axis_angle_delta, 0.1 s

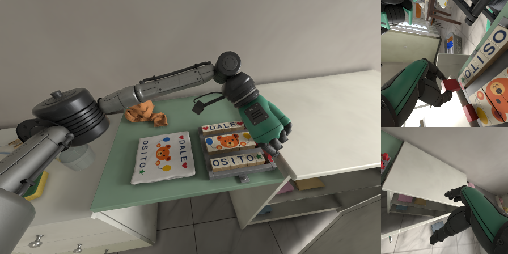R 353 -408 312, 0 0 -100, 100 0 0, 96, tips 15 -12 123, 21 106 124, 4 106 125, -13 107 122, -28 104 102. L 472 -101 78, 22 -55 -81, 93 37 0, 14, tips 15 -26 124, 15 -65 125, 7 -45 63, -10 -42 56, -22 -42 51. Base. Head 15 28. Camera 213 23 375, 68 22 -70, 24 -97 -7

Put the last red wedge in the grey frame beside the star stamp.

right position: 0.0 0.0 0.0
left position: -0.1 0.0 -0.5; rotation: 0.42 0.71 -0.57 0.9; gripper: 0.0; thumb: 0.0 -1.1 -0.3; index: 0.2 1.1 -0.3; middle: 0.0 0.0 0.0; ring: 0.0 0.0 0.0; little: 0.0 0.0 0.0
base: 0.0 0.0 0.0
